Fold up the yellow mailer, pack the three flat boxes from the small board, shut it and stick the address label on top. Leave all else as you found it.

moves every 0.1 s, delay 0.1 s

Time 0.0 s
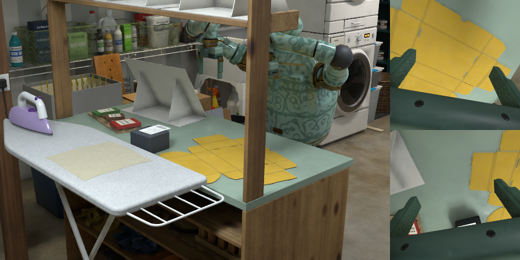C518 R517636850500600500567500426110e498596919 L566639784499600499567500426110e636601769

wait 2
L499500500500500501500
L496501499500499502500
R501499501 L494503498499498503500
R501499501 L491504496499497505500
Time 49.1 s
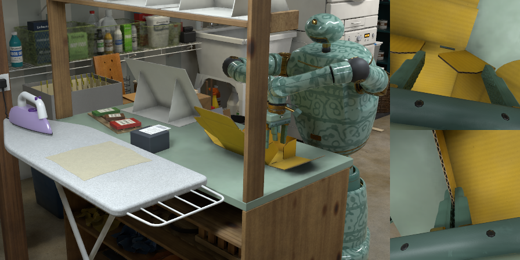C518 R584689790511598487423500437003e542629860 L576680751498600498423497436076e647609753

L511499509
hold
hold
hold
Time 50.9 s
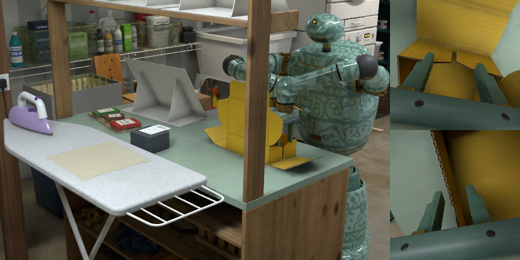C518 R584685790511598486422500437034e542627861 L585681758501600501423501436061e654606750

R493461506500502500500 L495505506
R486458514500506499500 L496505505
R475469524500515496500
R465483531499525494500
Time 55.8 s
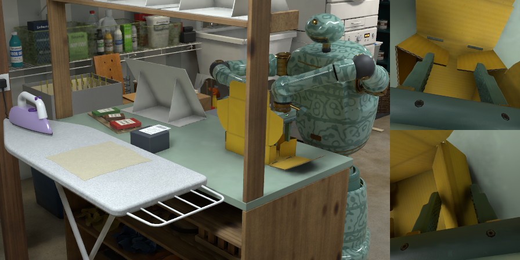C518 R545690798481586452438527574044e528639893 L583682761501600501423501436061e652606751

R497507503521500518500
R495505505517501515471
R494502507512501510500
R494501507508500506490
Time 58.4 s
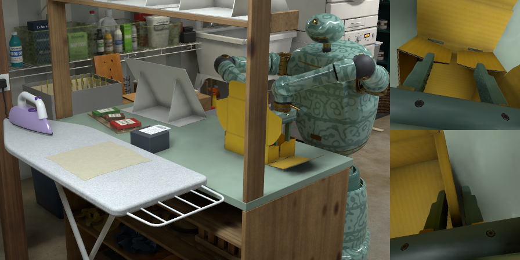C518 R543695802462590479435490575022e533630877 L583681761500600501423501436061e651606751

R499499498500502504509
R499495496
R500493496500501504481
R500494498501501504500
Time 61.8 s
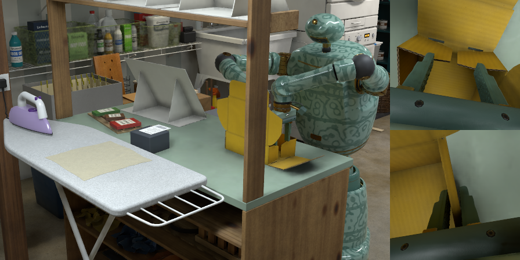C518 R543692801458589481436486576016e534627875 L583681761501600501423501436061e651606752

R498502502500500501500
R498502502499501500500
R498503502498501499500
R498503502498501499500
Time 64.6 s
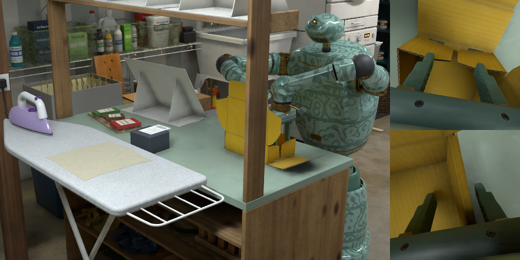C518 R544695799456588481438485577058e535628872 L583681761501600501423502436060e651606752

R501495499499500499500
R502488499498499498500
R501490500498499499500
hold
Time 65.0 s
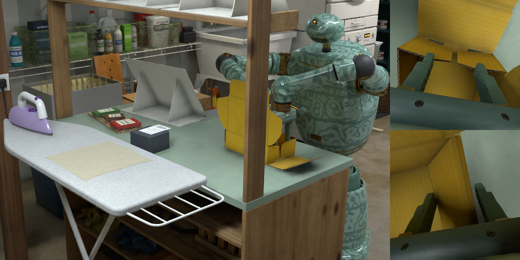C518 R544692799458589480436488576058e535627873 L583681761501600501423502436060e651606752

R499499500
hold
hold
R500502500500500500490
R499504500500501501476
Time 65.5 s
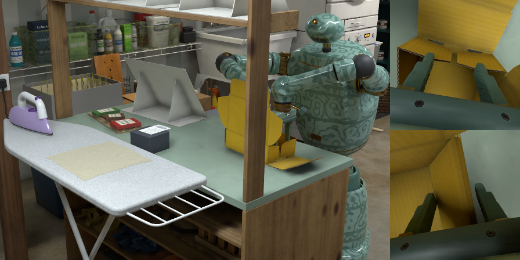C518 R544691799458589479436488576058e534627873 L583681761501600501423502436060e651606752

R498504501501501501500
R498502502501499501490
R497501504502499502490
R496501505502500502490
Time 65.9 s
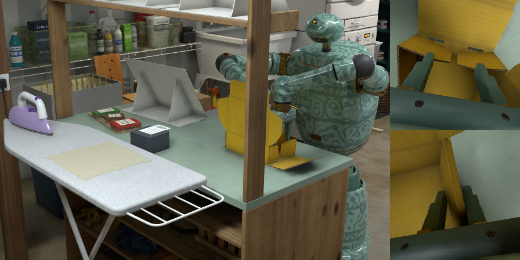C518 R543692800458588480437487576025e534627874 L583681761501600501423501436061e651606752

R497500504501500500475
R497500503499501499500
R497502504498501499500
R496503504498501498500
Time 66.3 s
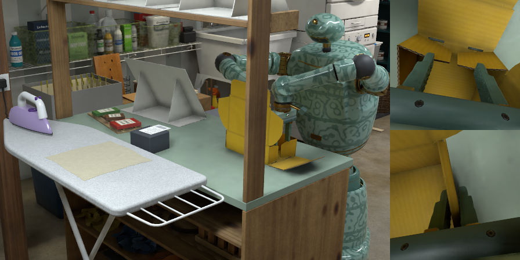C518 R543692800459588478436489576013e533628876 L583681761501600501423501436061e651606752

R496503503498501498500
R497503502498501499500
R499502501498501498500
R499501501497501498500
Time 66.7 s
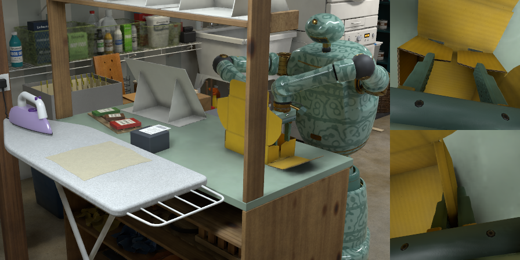C518 R542693801464589472436498577009e531631881 L583681761501600501423502436060e651606752

hold
hold
hold
R499502501501500501506
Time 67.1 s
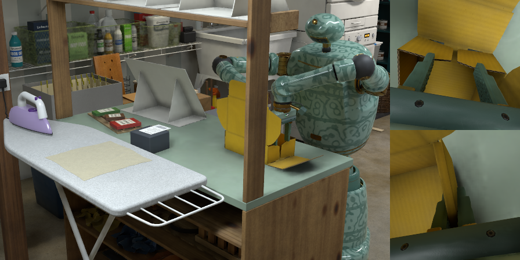C518 R542693801465589471436500577009e531632882 L583681761501600501423502436060e651606752

R498506502503500502500
R498509502504500504500
R497510503506501504500
R497513503506501504506
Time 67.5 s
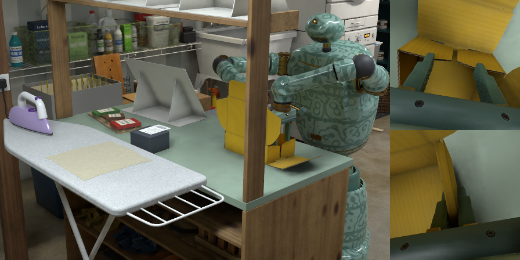C518 R542694801463589472436497577010e531631881 L583681761501600501423501436060e651606752

R497514503505501504500
R498515502504501503506
hold
R498514502504501502506
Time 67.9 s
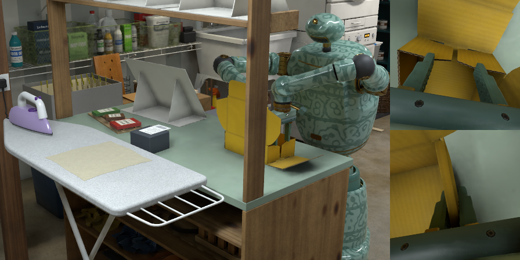C518 R542694801462589474436495577012e532631880 L583681761501600501423501436060e651606752

hold
hold
hold
hold
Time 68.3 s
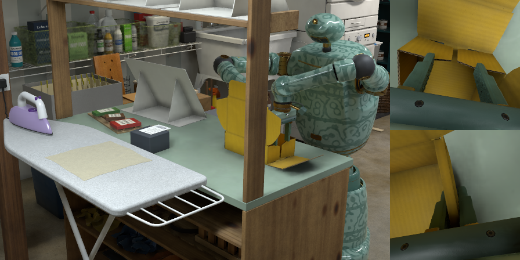C518 R542695801462589475436494577012e532631879 L583681761501600501423501436060e651606752

R497511502502501503490
hold
hold
hold
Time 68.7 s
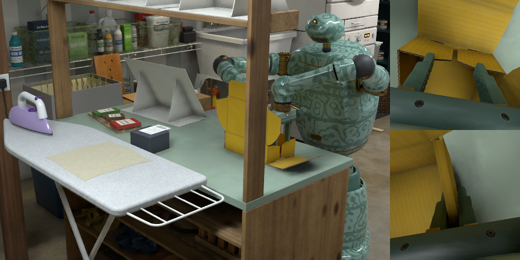C518 R542695801463589474436496577011e531632880 L583681761501600501423501436060e651606752

hold
R497512503504500504507
R497513503
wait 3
R497513503503501504507
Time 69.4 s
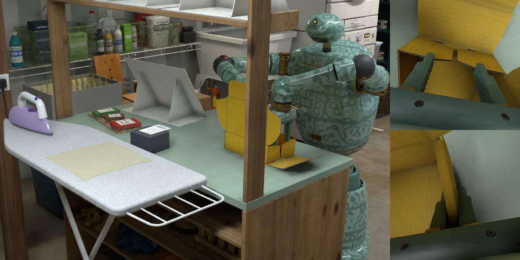C518 R542695801463589474436495576011e531631880 L583681761501600501423501436060e651606752

hold
R497513502502502503507
hold
hold
R497513502502501504510
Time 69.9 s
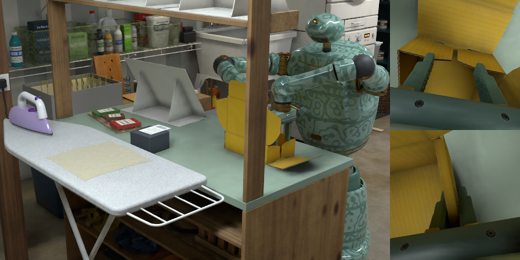C518 R542695801463589475435495576012e532631879 L583681761501600501423501436060e651606752

R497513502502501504505
R497511501501501504500
R497512501
hold
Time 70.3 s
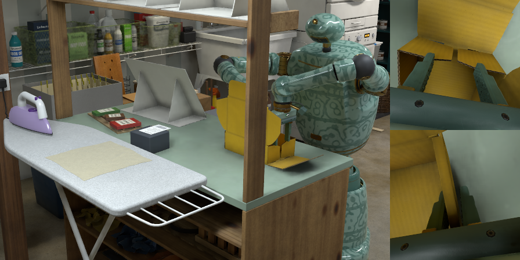C518 R542696802463590478436492576017e532631879 L583681761501600501423501436060e651606752

hold
hold
hold
R497506499497501504503 L500494500
R498501499496501503500 L501484499
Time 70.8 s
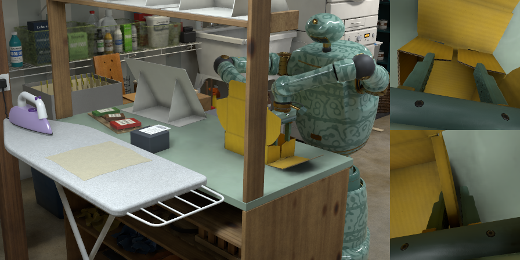C518 R542696802464591478436492576018e532631878 L583681761501600501423502436061e651606752

R498499498494501501500 L504478496
R499499497492500499500 L510479494
L515485489500502501500
R500501500498500501489 L518492483499505501497
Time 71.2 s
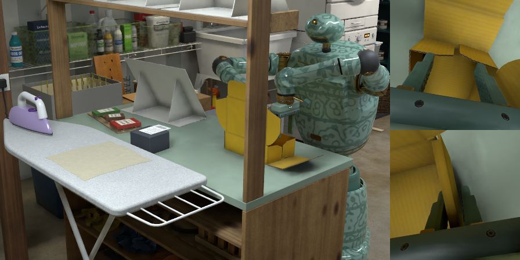C518 R542695801466590472436499577020e531632881 L586673759501600501423501436061e655602752

R500501500499500501500 L519495480498514504500
R500502500499500501488 L518496480497524507491
L517497480496529508500
L516499479496530508490
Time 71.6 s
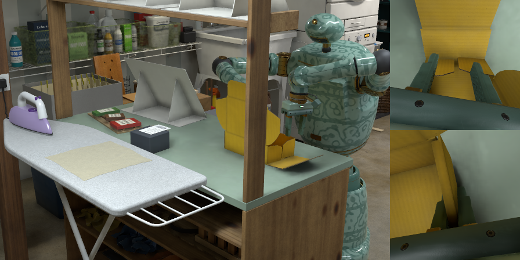C518 R542695801466590472436500577009e531633882 L595670750493600498409493459049e667601748

L516500479496529508500
L516501479496529508491
L515503479496529508500
L513506479496529508490
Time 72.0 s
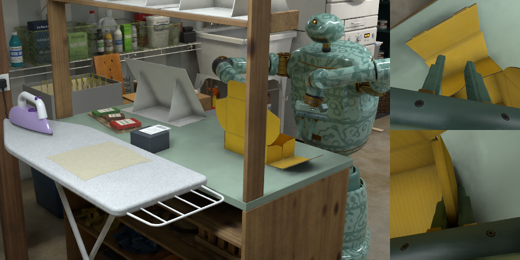C518 R542695801466590472436500577009e531633882 L601670741480598499402480504030e683605743

L511509478496529508500
L509511478496530509491e518516496
L507513479496530509500e516515497
L505515480496528508497
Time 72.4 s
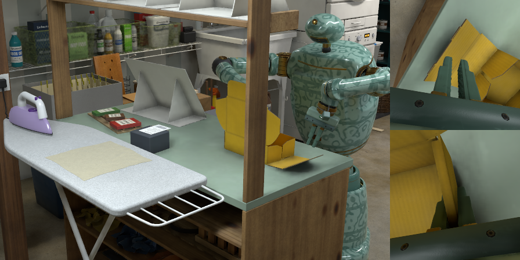C518 R542695801466590472436500577009e531633882 L606675731468595505418469548011e694612741

L504514484497523506500
L503511487498516505500
L502507490498509503500
L502506493
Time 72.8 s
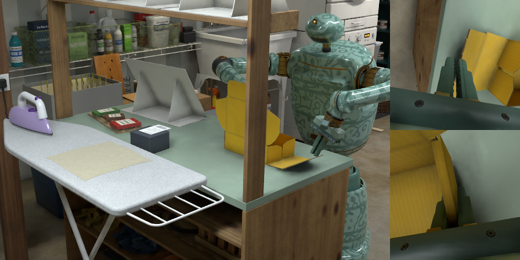C518 R542695801466590472436500577009e531633882 L608680724463592513439465572006e696618740

L501503497
L501501499
hold
hold
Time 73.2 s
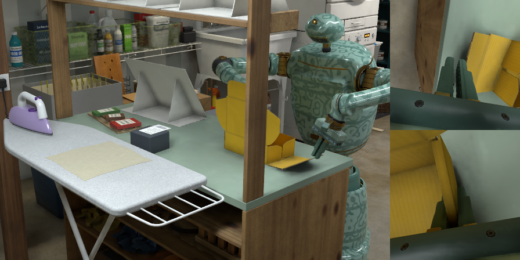C518 R542695801466590472436500577009e531633882 L608681723463592512440466573006e696619740

L498515504
L497529507500499500500
L495525508
L494510509500499501503
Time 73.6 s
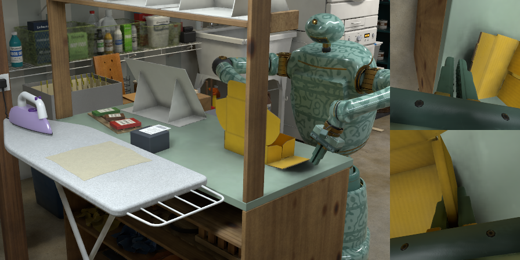C518 R542695801466590472436500577009e531633882 L607689725463592512440466572006e695622739

L491489512500499503500
L487472515500498506512
L481463522500497510500
L476462529501496512524e505489502
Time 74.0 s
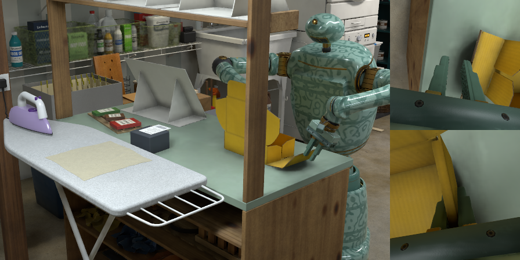C518 R542695801466590472437500577009e531633882 L602683730456589511440462571020e696621739

L472471534502496513500
L469484537502496512524
L469497537501496510500
L470508536500496509511
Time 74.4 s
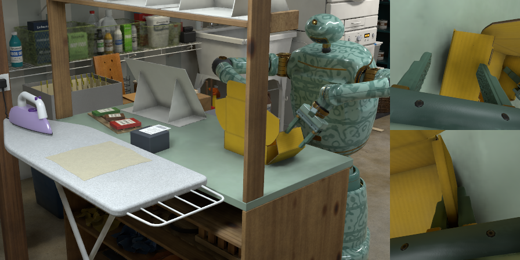C518 R542695801466590472436500577009e530633882 L589672745440580509444450566068e695618740

L474516532501498506500
L479519527503500504493e475504499
L485515520502501501500
L490511514499501499491
